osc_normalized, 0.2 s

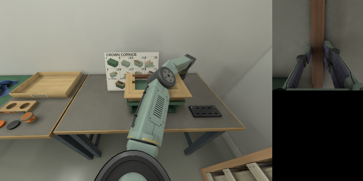R 852 -405 824, 22 -1 -98, -8 -100 -1, 29. Base. Camera 238 -7 1352, 72 -6 -69, -8 -100 0

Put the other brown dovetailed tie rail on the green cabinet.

[-0.013, -0.012, 0.128, 0.001, 0.000, -0.007, 1.00, 0.000, 0.000, 0.000]
